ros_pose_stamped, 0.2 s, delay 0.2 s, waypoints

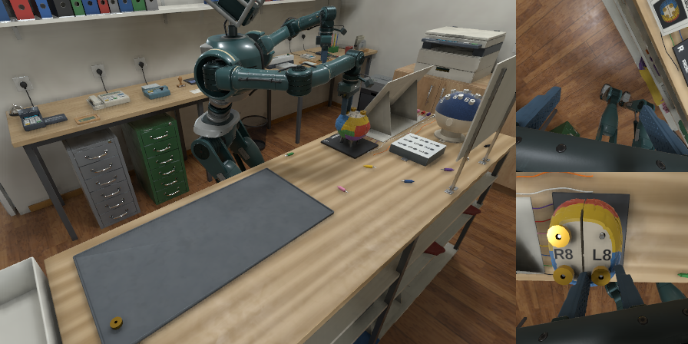R 520 11 164, 0 -1 -100, -32 -95 1, 36. L 368 331 284, 0 0 -100, 19 -98 0, 110. Base. Camera 545 -1214 642, -27 79 -56, 95 32 -2
right_pose: {position: {x: 0.5197, y: 0.0109, z: 0.1641}, orientation: {x: 0.987, y: -0.163, z: 0.002, w: 0.004}}
right_gripper: {position: 0.0357}
left_pose: {position: {x: 0.3680, y: 0.3312, z: 0.2837}, orientation: {x: -0.995, y: -0.095, z: -0.001, w: 0.000}}
left_gripper: {position: 0.1100}
base: {forward: 0.0000, left: 0.0000, turn_left: 0.000}

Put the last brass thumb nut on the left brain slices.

right_pose: {position: {x: 0.4739, y: -0.0769, z: 0.1876}, orientation: {x: 0.988, y: -0.157, z: 0.002, w: 0.004}}
left_pose: {position: {x: 0.3679, y: 0.3311, z: 0.2840}, orientation: {x: -0.996, y: -0.091, z: -0.001, w: 0.001}}
base: {forward: -0.0002, left: -0.0003, turn_left: 0.000}
